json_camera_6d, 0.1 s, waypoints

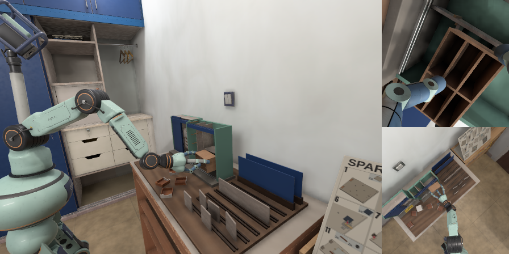R 41 181 869, 89 12 45, 19 -98 -10, 83, tips 0 -8 146, 64 31 149, -63 30 150. Base. Camera 476, -8 -97 -21
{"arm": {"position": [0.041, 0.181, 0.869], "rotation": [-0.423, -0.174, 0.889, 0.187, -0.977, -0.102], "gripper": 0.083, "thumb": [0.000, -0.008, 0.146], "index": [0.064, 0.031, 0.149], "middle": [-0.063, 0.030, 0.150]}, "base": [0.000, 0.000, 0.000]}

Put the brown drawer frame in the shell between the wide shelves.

{"arm": {"position": [0.046, 0.180, 0.874], "rotation": [-0.430, -0.161, 0.888, 0.177, -0.980, -0.092], "gripper": 0.069, "thumb": [0.000, -0.008, 0.146], "index": [0.042, 0.027, 0.152], "middle": [-0.040, 0.027, 0.152]}, "base": [0.000, 0.000, 0.000]}
